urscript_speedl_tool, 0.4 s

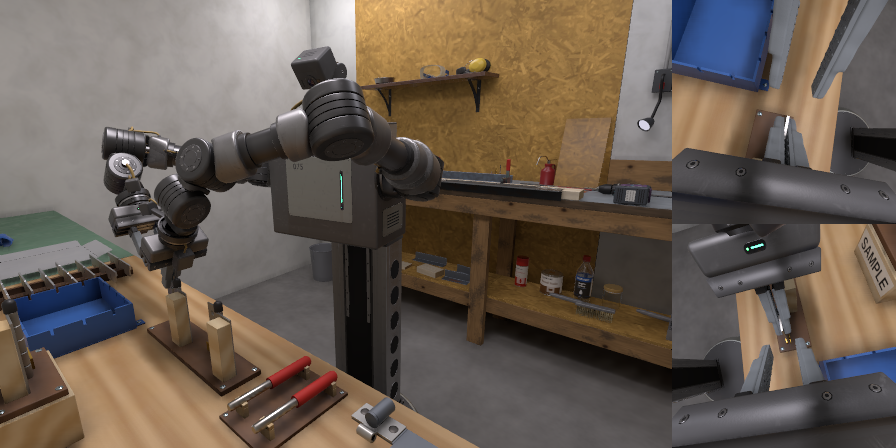R -384 258 768, 43 80 -42, -70 0 -72, 30. L -349 297 735, -38 85 36, 69 0 72, 2. Base. Camera 406, -1 25 97, 100 3 0

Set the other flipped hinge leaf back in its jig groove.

speedl(in_tool([0.001, 0.001, 0.043, 0.00, 0.00, 0.00]), a=5) # right
rq_move(184) # right
speedl(in_tool([-0.017, -0.002, 0.025, 0.00, 0.00, 0.00]), a=5) # left
rq_move(255) # left
set_base([0.000, 0.000, 0.000])
